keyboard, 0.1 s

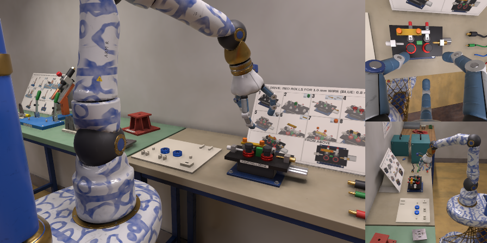R 216 186 736, 35 91 20, 47 1 -88, 69, tips 0 -43 147, 37 21 147, -37 21 146. Base. Camera 389, 0 26 97, 100 2 0

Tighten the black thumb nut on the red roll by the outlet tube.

esc
